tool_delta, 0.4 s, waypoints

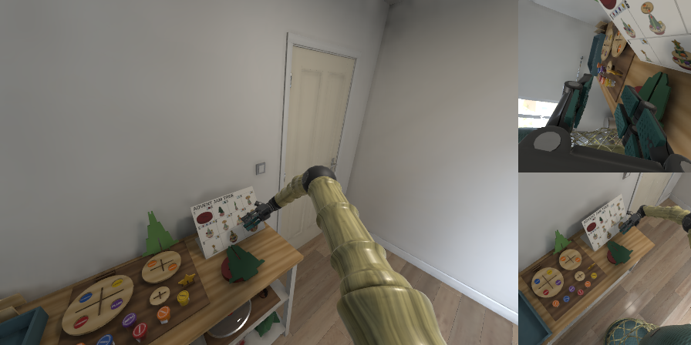R -68 645 765, -79 23 -57, 19 97 13, 44. Camera 828, 0 40 92, 100 0 0

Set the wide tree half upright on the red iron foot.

R501613539500501500500
